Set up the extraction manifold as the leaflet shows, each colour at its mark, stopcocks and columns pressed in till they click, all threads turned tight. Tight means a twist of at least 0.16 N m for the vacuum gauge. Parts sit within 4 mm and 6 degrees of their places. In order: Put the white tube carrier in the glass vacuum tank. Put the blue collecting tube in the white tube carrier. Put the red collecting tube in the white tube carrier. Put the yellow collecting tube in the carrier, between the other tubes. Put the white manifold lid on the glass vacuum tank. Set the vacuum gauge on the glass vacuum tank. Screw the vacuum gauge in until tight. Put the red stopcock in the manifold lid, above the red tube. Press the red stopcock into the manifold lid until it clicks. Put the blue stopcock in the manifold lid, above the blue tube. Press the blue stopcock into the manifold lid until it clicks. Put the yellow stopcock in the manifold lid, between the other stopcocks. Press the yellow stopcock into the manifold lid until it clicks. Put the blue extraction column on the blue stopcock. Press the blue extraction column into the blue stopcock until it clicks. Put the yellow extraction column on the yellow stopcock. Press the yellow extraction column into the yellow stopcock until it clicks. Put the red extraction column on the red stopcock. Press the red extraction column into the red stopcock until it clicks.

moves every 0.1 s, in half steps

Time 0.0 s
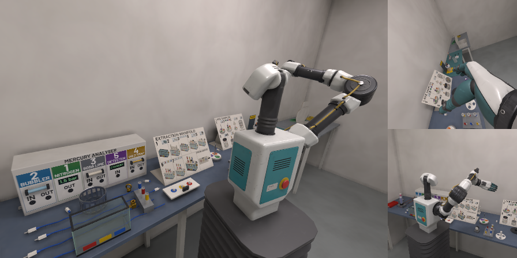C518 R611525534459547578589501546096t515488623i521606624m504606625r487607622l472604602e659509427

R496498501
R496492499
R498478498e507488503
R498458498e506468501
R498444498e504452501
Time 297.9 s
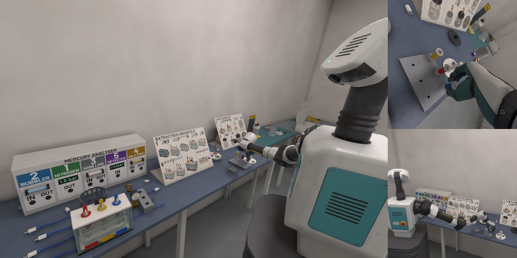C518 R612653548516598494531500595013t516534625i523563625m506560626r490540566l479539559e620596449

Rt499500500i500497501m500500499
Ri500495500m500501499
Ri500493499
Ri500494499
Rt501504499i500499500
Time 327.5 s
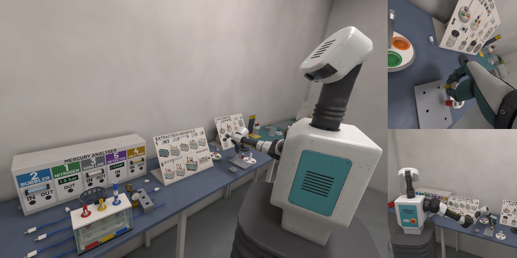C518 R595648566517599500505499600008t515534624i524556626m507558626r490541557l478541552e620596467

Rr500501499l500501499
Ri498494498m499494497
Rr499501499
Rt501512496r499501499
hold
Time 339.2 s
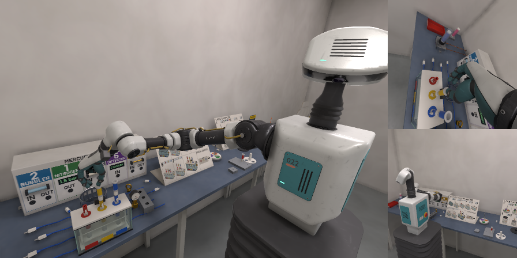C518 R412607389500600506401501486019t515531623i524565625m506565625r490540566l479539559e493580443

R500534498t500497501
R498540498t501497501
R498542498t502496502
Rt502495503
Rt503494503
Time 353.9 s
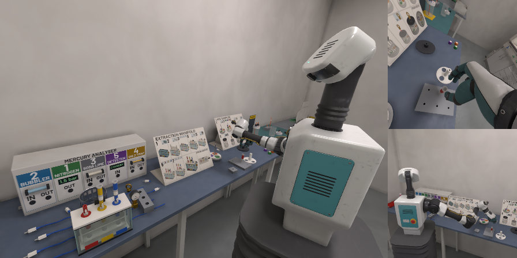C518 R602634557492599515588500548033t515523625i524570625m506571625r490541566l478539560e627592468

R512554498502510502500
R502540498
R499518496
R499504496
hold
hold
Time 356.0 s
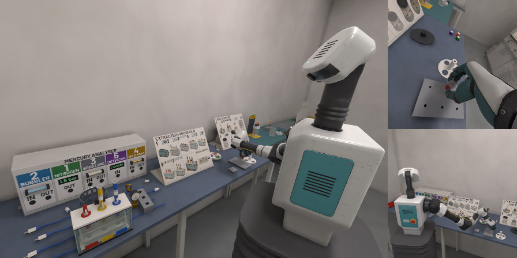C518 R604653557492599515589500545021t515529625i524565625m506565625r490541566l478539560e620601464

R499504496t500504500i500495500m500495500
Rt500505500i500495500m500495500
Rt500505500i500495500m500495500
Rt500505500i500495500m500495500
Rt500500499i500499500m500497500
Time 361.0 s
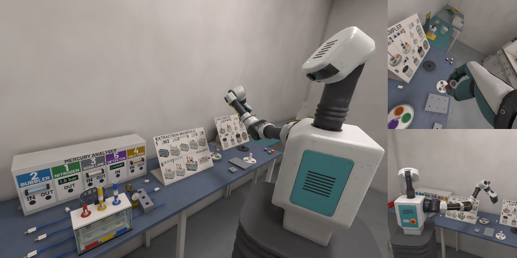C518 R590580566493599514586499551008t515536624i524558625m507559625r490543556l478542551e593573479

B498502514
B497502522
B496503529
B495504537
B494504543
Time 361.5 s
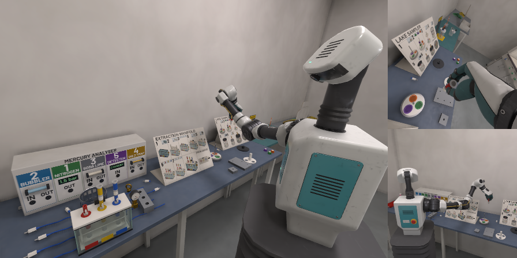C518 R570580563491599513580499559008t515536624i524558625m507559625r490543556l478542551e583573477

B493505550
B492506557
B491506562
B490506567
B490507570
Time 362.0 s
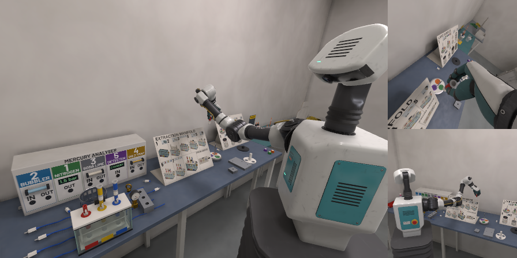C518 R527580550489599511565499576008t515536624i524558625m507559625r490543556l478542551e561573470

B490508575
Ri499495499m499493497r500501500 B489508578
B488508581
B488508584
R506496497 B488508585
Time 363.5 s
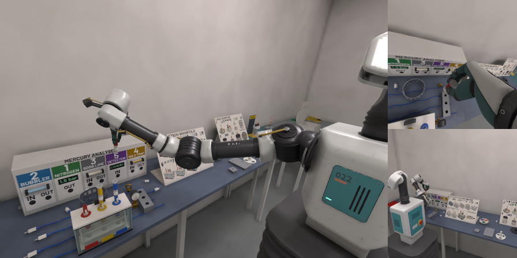C518 R417580424484599498483499599008t516536624i524559626m506558625r490543556l478542551e499574398

B493505552
B494505546
B495504539
B495503533
B496502526
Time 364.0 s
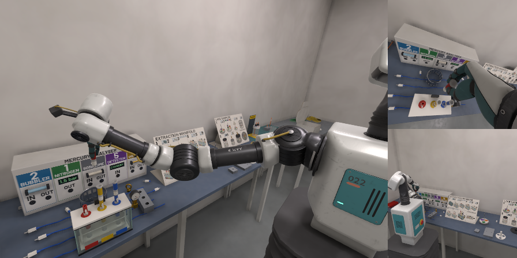C518 R411580394484599496468499595008t516536624i524559626m506558625r490543556l478542551e496574380

B497502518
B499502510
Rt500510497i499494498
hold
hold
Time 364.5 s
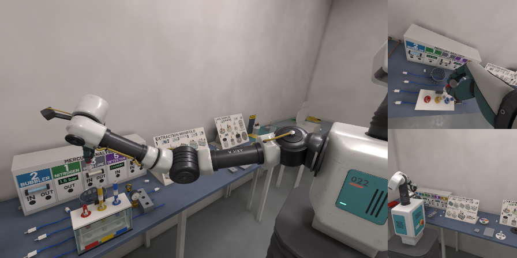C518 R410580389484599496466499594008t515536624i524558626m506558625r490543556l478542551e496574376

hold
hold
hold
hold
R496522490500498500500
R489552482500496498500
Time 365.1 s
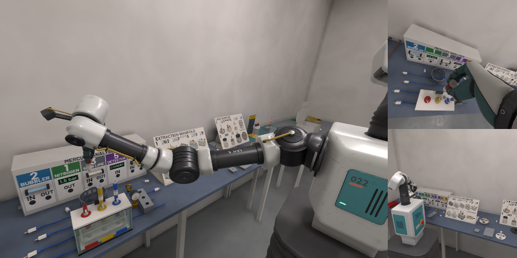C518 R409583388485599495465499594008t515536624i524558626m506558625r490543556l478542551e496576375

R485580472499494496500
R485590468500494498500
R490586475500494498500
R495572485
R501554494500498500500
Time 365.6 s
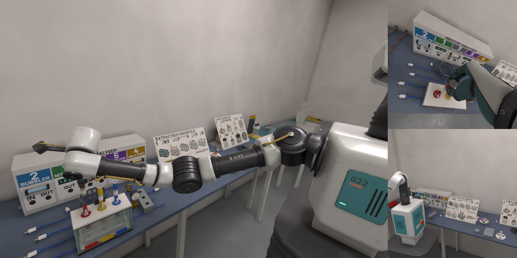C518 R406603382487599494461500592008t515536624i524558626m506558625r490543556l478542551e499582373

R504538499
R504518501
hold
hold
hold
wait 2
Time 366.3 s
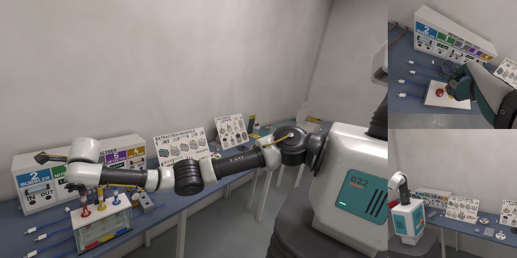C518 R406609382487599494461500592008t515536624i524558626m506558625r490543556l478542551e500584373

hold
R506502501500500502500
R506508499501500504500
R506512499501500504500
R506512499501500504500
R506512501
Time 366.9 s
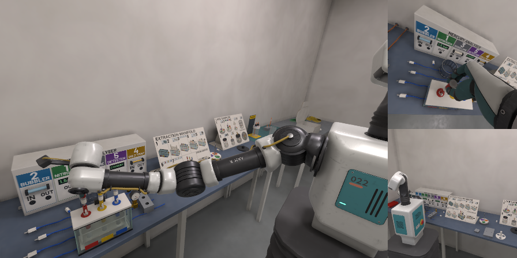C518 R406612382485599495461499592008t515536624i524558626m506558625r490543556l478542551e501587375

R504512501
hold
hold
hold
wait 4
R504498501
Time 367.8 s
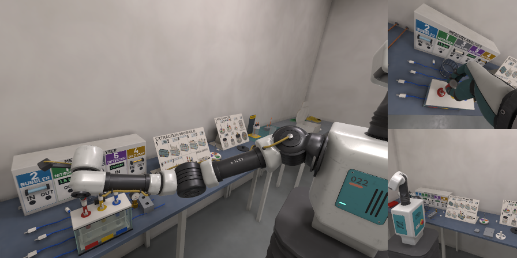C518 R406614382484599495461498592008t515536624i524558626m506558625r490543556l478542551e501587375

R504500501
hold
Rt500508498i499495499m500495498
Rt500503499i500498499m500498499
R504494499t500499500i500501500m500501500
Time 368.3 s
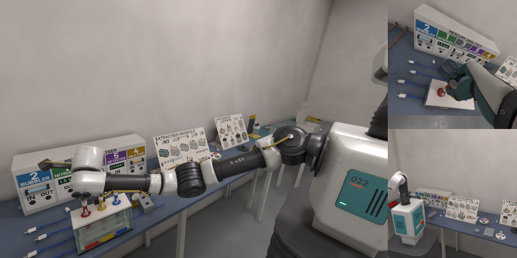C518 R406614382484599495461498592009t515535625i524558626m506558625r490543556l478542551e501587375

Rt500497500i500504500m500504500
R504490499t500496500i500506500m500505500
R504486499t500490500i499511500m500511500r500498503l501498503
R504480501t500497500i499503500m500503500r500499503l500499503
R505466503r500498506l500498505
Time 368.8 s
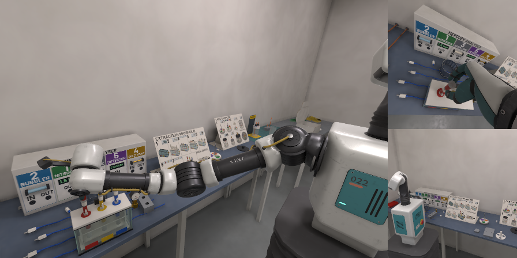C518 R406612382484599495461498592024t515528625i524567626m506567625r490542559l478541554e501587375

R501456506501500496500r500499504l500499503
R493462517504500489500
R490480524508500485500i500499500r500500502l501500502
R495498519506500489500r500500502
R501510508r500500502
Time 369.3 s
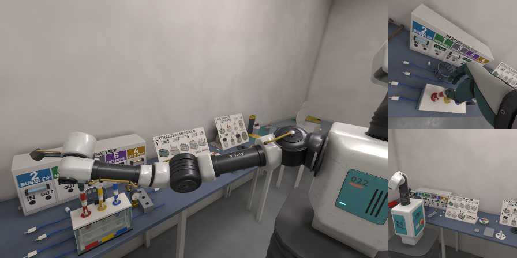C518 R404607386493600499461498592020t515529625i523564626m506565625r490541564l479539558e497577369

R505516503r500500502l500500502
R506520501500500500500
R504528501
R502534500
R502542500t499497501
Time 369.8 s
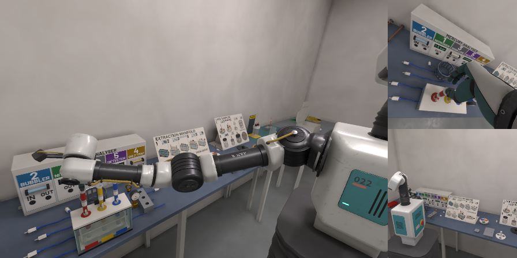C518 R404607386492600498461499592018t516532624i523564626m506565625r490541565l478539560e497577369

R500548500
R500548500t498495502
R500548500t498494502
Rt497493502
Rt497491503
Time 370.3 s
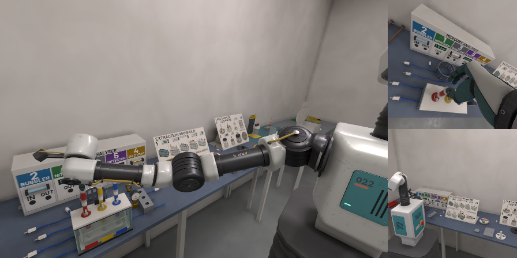C518 R404607386491600497461499592017t516533623i523564626m506565625r490541565l478539560e497576369

hold
Rt497491503
Rt497490503
hold
Rt497490502
Rt497490502
Rt497490502
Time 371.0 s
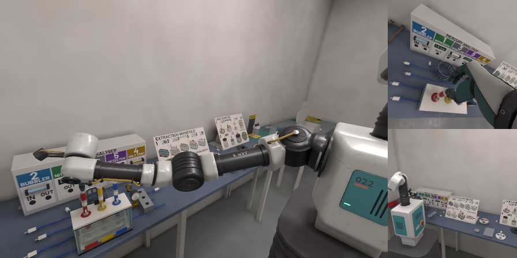C518 R404607386491600497461499592020t515530624i523564626m506565625r490541565l478539560e497576369

hold
R502540498
R502524498
R501508496t497484502i500506500m501505500
R505492493504500499500t497485501
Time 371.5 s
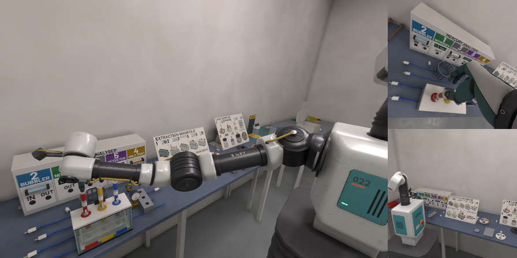C518 R404607387493600497461500592029t515524626i523567626m506568625r490541565l478539560e496576369

R512486484501500506500
R522488472497500517500m500501500
R524490472497500517500t501505499
R518494485497500509500t502509499
Rt502509499
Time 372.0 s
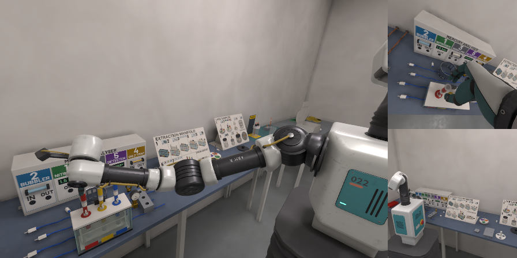C518 R406606382484599495461498592035t514520625i523570626m507570625r490541565l478539560e500585374

hold
hold
hold
hold
hold
R504514499
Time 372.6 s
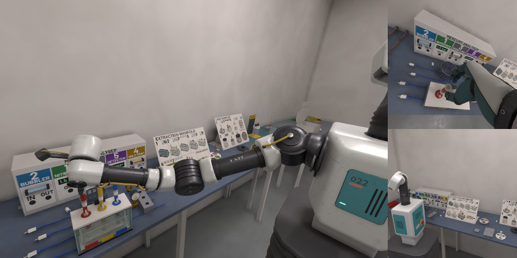C518 R406606382485599495461499592032t515523625i523570626m507570625r490541565l478539560e500584374

R504530499500498500500
R504536499
R502526500t500506500i500494500m500495500
R504518499
R504508499t500506500i500494500m500495500
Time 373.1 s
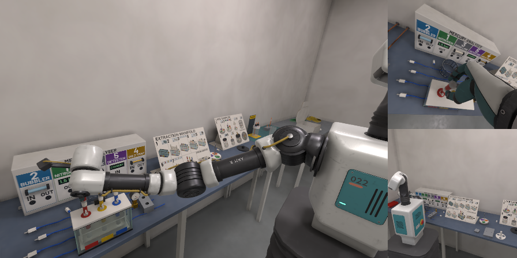C518 R406614381485599495460499592023t515528625i523566626m507566625r490541565l478539560e501587375

Rt500505500i500493500m500495500
Rt500505500i500494500m500495500
Rt500505500i500493500m500495500
Rt500505500i500493500m500495500
Rt500501500i500493500m500499500
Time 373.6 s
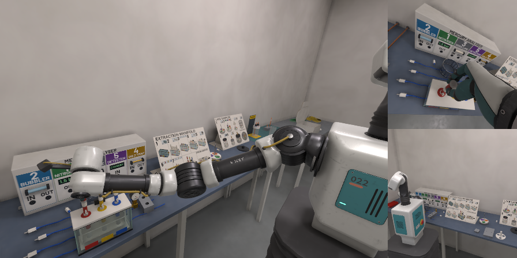C518 R406614381485599495460499592010t515533625i524557627m507560626r490541565l478539560e501587375

Rt501506498i500497498m500498498
Rt501511496i499496497m499496498r500500498l501500498
Rt501513496i498496497r500500497
R506492501t501509497l501500497
R509490503r500500497
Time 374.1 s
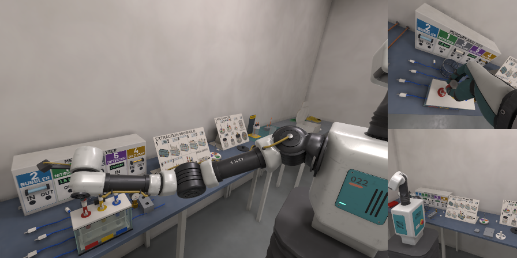C518 R406614381485599495460499592008t515535624i524557626m506560625r490541563l479539557e501588375

R507490503m500495498r500500497l501500498
Rl501500498
Rr500500497l500500498
Rt502509497l500500498
Rt502510497r500501497l500500498
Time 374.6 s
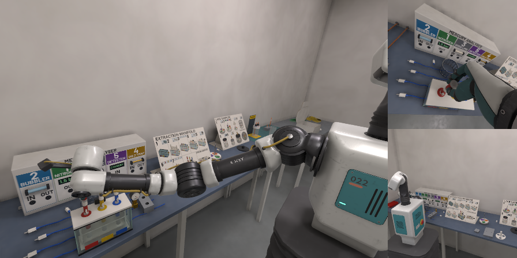C518 R406614382485599495460499592008t515535624i523556626m506559625r490540559l479540554e501588375

Ri499495498l500501498
hold
Rr500501499l500501499
Rm500495498l500501499
Rt502511497i499494498r499501499
Rr499501499l500501499
hold
R504500499m500494498
Rt501506499i499497499m500497499
R504498499t499500500i499500500m499500500
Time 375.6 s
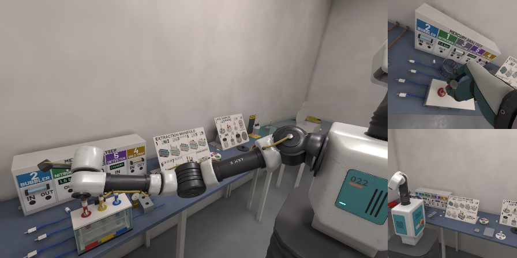C518 R406614381485599495460499592008t515535624i524556626m506559625r490543556l478542551e501588375

Rt500498500i500502500m500502500
Rt500496500i500504500m500504500
Rt501490500i500512500m500510500r500499502l501499502
Rt500492500i500512500m500508500r501497504l500499503
Rt500495500i500507500r500498506l501498506
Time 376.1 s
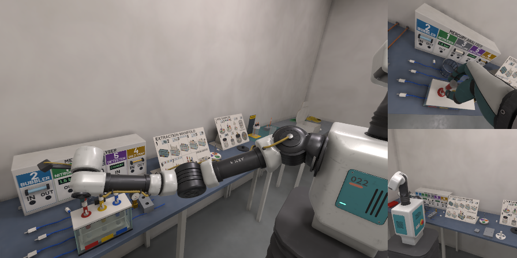C518 R406614381485599495460499592027t515526625i523568626m506568625r490541558l478541553e501588375

Rm501501500r500499504l500499503
hold
Rr500500502l500500502
hold
Rr500500502
Rr500500502l501500501
Rr500500502l501500501
Rr500500502
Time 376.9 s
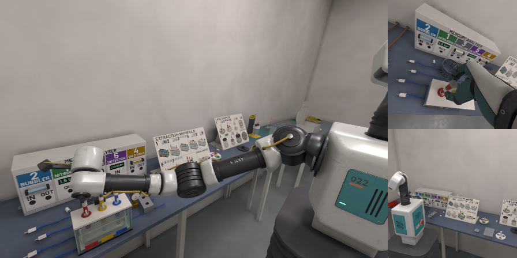C518 R406614381485599495460499592030t515524625i524569626m507569625r490540565l479540559e501588375

R504492499l500499501
R504466499
R506436501t500495500i500505500m500505500
R512408502500498502500
R520400501501498504500
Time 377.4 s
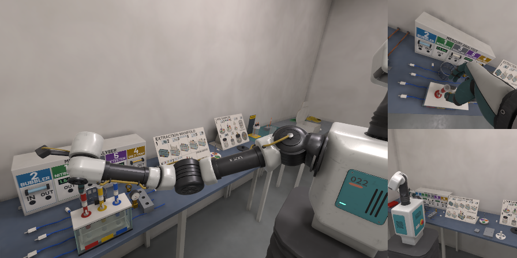C518 R407601381484599495460498591039t514520625i524574626m507574625r490540566l478539559e500584375

R533408501
R542424499
R544450497500500498500
R538468496499502496500
R524484496
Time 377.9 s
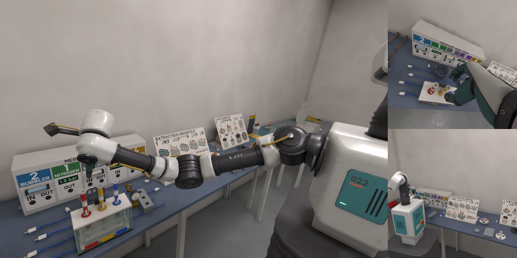C518 R416587381484599495460498592040t514519625i524574626m507574625r490540566l478539559e499583380

hold
hold
hold
hold
hold
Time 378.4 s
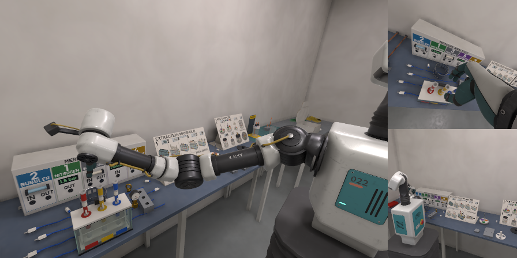C518 R416587381485599495460498592040t514519625i524574626m507574625r490540566l478539559e499583380

hold
hold
hold
hold
hold
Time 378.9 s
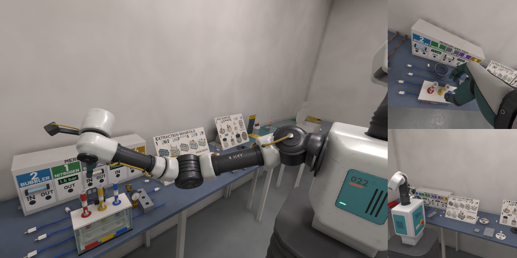C518 R416587381485599495460498592040t514519625i524574626m507574625r490540566l478539559e499583380

done
